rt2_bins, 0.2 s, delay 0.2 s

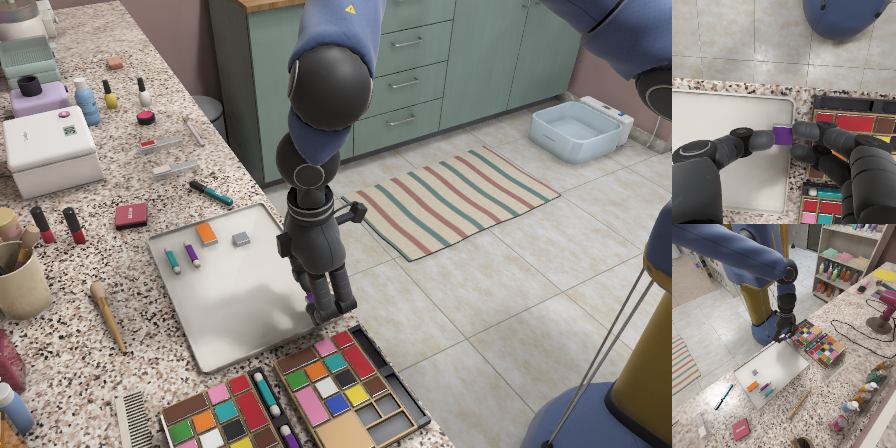R 604 -488 55, -5 -4 -100, 24 97 -5, 18, tips 0 -22 159, 15 19 160, -15 18 161. Base. Camera 967 -55 667, -53 -56 -64, -73 68 0

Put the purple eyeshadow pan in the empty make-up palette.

0 139 161 128 126 131 128 249 128 128 128 128 128 128 128 128 128 128 128 128
